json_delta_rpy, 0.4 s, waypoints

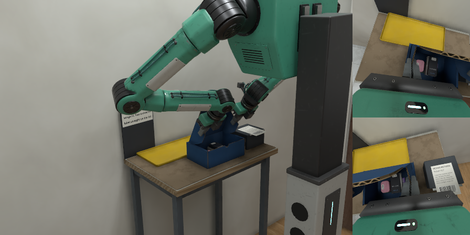R 356 -95 147, 62 0 -78, -2 -100 -1, 3. L 353 98 148, 62 0 -78, 3 -100 2, 2. Base. Camera -746 1044 699, 76 -57 -32, -61 -79 -4

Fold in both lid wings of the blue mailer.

{"right": {"position": {"x": -13.3, "y": -1.3, "z": -20.7}, "rotation": {"roll": 0.7, "pitch": -10.2, "yaw": -0.2}, "grip": 0.03}, "left": {"position": {"x": -12.9, "y": 1.9, "z": -19.4}, "rotation": {"roll": 0.2, "pitch": -10.6, "yaw": -0.1}, "grip": 0.03}}
